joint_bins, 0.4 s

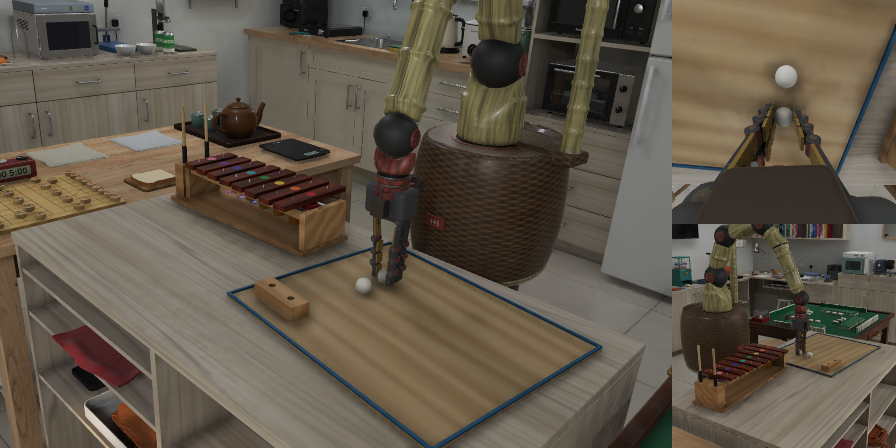R joints -16 18 46 92 -1 25 8, 507 140 35, -1 -1 -100, 16 -99 1, 29. Torso joints 266. Base. Camera 1350 944 607, -61 -70 -38, -76 64 5

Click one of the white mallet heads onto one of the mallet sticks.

128 126 127 129 128 130 128 0 128 128 128 128
